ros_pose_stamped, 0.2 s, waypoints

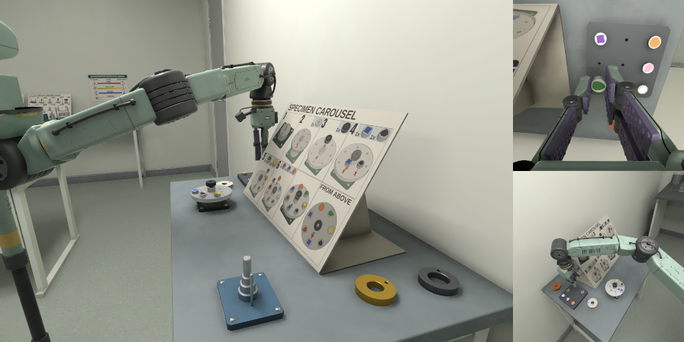R 829 130 98, 1 -5 -100, -5 100 -5, 16. Base. Camera 548 -728 308, 28 92 -28, 96 -29 -1
pose: {position: {x: 0.8293, y: 0.1296, z: 0.0981}, orientation: {x: -0.024, y: 0.999, z: -0.023, w: 0.004}}
gripper: {position: 0.0159}
base: {forward: 0.0000, left: 0.0000, turn_left: 0.000}

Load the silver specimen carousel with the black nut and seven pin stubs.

pose: {position: {x: 0.7751, y: 0.1270, z: 0.1079}, orientation: {x: -0.003, y: 1.000, z: -0.015, w: -0.001}}
gripper: {position: 0.0099}
